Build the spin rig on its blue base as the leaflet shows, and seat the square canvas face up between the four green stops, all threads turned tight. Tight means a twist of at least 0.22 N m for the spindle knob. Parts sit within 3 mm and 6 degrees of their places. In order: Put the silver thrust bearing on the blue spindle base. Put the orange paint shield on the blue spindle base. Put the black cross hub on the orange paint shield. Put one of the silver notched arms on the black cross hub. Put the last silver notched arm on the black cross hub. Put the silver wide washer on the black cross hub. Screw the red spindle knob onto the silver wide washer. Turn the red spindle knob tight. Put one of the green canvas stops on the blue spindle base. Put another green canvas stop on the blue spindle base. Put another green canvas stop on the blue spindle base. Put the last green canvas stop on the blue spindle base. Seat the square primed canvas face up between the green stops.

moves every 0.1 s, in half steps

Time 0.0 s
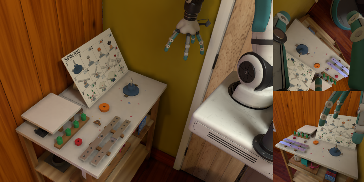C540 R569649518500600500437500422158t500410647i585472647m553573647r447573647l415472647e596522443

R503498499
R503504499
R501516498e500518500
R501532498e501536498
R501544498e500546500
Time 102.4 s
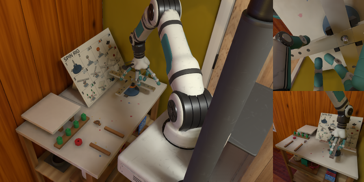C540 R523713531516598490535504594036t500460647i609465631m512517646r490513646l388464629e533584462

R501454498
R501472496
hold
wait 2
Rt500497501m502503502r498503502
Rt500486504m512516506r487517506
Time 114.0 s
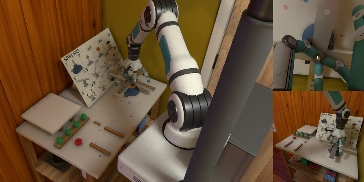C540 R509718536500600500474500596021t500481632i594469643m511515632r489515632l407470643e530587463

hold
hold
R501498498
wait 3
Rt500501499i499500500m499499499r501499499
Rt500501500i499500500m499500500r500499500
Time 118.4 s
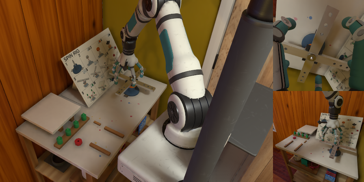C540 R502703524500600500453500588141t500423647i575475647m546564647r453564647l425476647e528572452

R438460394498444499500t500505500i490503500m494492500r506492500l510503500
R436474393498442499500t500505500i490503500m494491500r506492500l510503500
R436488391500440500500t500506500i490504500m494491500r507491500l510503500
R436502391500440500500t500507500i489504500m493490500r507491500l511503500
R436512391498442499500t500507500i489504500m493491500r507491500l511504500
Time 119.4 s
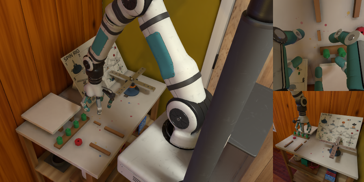C540 R467707464501600501400501494080t500445647i542486647m526536647r474536647l458486647e511559426

R441540397497444501500t500510500i489504500m493490500r507490500l511503500
R442540399497446501500t500511500i489504500m493491500r507491500l511504500
R445538402499448502500t500511500i495502500m497496500r503495500l505502500
R453534416499454502500t500511500i495501500m497496500r503496500l505502500
R464532434499464502500t500511500m499498500
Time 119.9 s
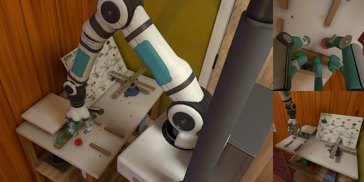C540 R454716441501600501412501453054t500461647i532490647m519527647r481527647l468490647e497564417

R477530458499476502500t500503499i494502498m496495498r504495498l506502498
R488530479497488501500t500509496i484505493m490486493r510487493l516505493
R496524492497496501500t500502500i501500500m501500500r499500500l500500501
R501510498500498500500t500503500i498501500m499498500r501498500l502500500
R504500499t500507498i493502497m496494497r504494497l507502497
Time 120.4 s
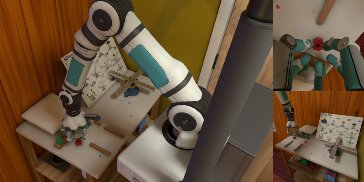C540 R450723435501600500418501442038t500469645i524492645m515520645r485520645l476492645e491569416

Rt500500501i505499502m503504502r497504502l495498502
hold
Rl491497503
Rl496499501
R503498503
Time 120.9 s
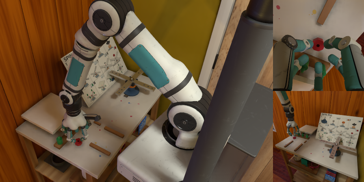C540 R450723435501600500418501443045t500469646i529491646m518524647r482524647l471490647e491569415

hold
Rm500501500
hold
hold
R504516501499500502500
R502534501
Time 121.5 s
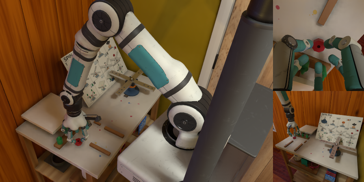C540 R450725435500600500418500442046t500469647i529491647m518525647r482524647l471491647e491570416

R502542501
R502540501
R502534501
R502528501
R503514499
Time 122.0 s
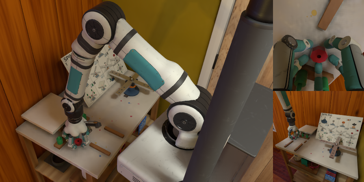C540 R450735435500600500418500443046t500469647i529491647m518525647r482524647l471491647e486577419

hold
R502498501
Rr500501500
Rt500502500i498500500m499498500r501499500l502501500
Rt500505500i495501500m497496500r503496500l505502500
Rm497496500
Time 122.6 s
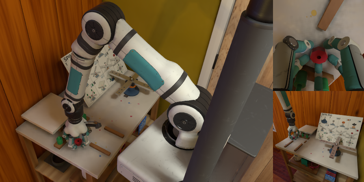C540 R450735435500600500418500443040t500472647i527491647m516523647r484523647l474492647e485578419

Rt500505500i495502500m497496500r503496500l505502500
Rt500505500i495502500m497496500r503496500l505501500
Rt500505500i495502500m497496500r503496500l505501500
Rt500503500i499500500m497495500r500499500l505501500
Rt500504498i493502497m496494497r504494497l506502497
Rt500514493i480506489m488484489r513483489l519506489
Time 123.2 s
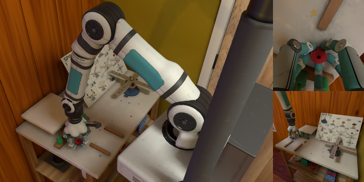C540 R450735435500600500418500443032t500477647i523492647m514519648r485520647l478493647e485578419

Rt500523486i469510479m482474479r520474479l530510479
Rt500525485i467512476m480472476r521472476l533510476
Rt500524485
hold
Rl532508477
hold
R502496501
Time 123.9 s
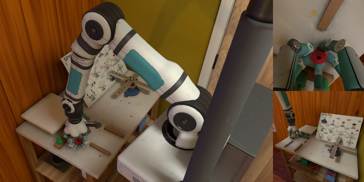C540 R450735435500600500418500443028t500479646i521492646m513518646r487518646l480494646e485578419

R504480501
R506462506
R516456522499494502500
R528462542499488502500
R543468566500480500500i469513477m479473476l532507477
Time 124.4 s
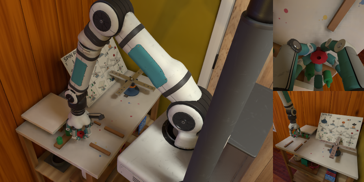C540 R454726442499600500422499438028t500479646i521492646m513518646r487518646l480494646e491572420

R553470584501476498500
R561468598500472500500
R566468603500470500500
R566466608500470500500
R566466608501468498500
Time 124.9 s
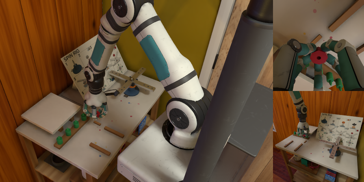C540 R470718469499600499441499419028t500479646i521493646m513518646r486518646l480494646e505567432

R567466606503468499500
R565468605503470499500i469513477r522474477
R565468605500470500500
R566470608500468500500
R566472608503468499500
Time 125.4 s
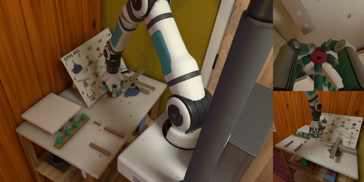C540 R486710497499600499467499406028t500479646i521493646m513518646r486518646l480494646e518567443

R566474608503468499500
R567476606501468498500
R567480606500470500500
R562484600502472501500
R557490592503474499500
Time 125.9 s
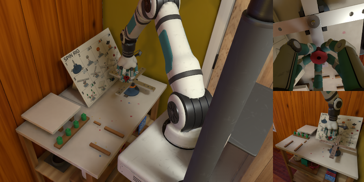C540 R503705525499600499494499400028t500479646i521493646m513518646r486518646l480494646e528573453

R545498573501478498500
R534506554500482500500i469514478m480472476r523474477l532507477
R521514531502490501500
R511520512
R502514501
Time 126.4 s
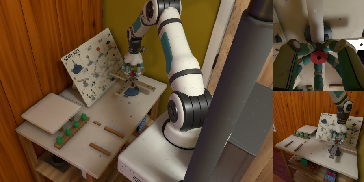C540 R510709536500600499504499400028t500479646i521493646m513518646r487518646l480494646e532581460

R500504500
hold
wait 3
R499496496
R498496493
hold
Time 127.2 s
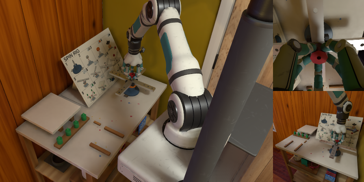C540 R509709536500600499504500400028t500479646i521493646m513518646r487518646l480494646e531581460

Ri470515477m479472475r523475477l532506477
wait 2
R501500498
R501502498
R500506500501498498500
R500508500
